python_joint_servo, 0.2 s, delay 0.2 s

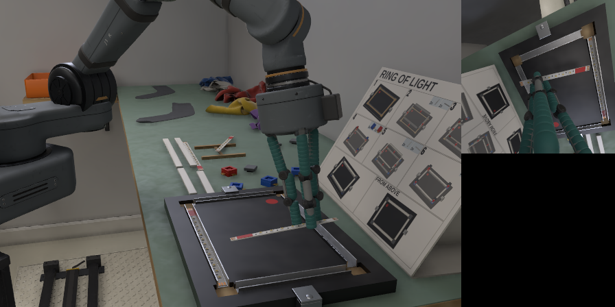R joints 17 73 37 81 -20 58 11, 185 -539 81, -7 -23 -97, -91 41 -3, 21. Torso joints 716. Base. Camera -425 -749 381, 83 47 -30, 50 -87 0
arm.servo_j([0.305, 1.278, 0.639, 1.409, -0.353, 1.005, 0.191])
arm.gripper.move(0.021)
torso.move(0.716)
base.move(0.000, 0.000, 0.000)

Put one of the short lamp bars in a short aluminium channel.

arm.servo_j([0.414, 1.265, 0.708, 1.365, -0.302, 0.922, -0.038])
arm.gripper.move(0.015)
